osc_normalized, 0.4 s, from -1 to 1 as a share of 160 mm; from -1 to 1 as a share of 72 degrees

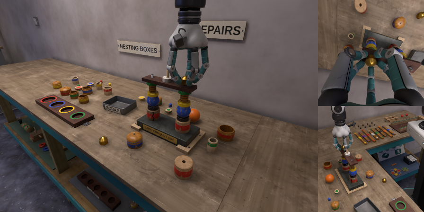R 617 -57 222, 0 0 -100, 42 91 0, 35, tips 0 -26 147, 24 -8 146, 15 21 147, -15 20 147, -25 -8 147. Base. Camera 232 -396 387, 57 69 -45, 77 -64 -1

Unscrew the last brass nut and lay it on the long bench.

[-0.002, 0.000, 0.002, -0.001, 0.001, 0.034, 0.69, 0.000, 0.043, -0.003, -0.025, 0.007, -0.005, -0.021, -0.033, 0.000, 0.017, -0.024, 0.002, 0.043, 0.015, -0.003, 0.000, 0.000, 0.000]
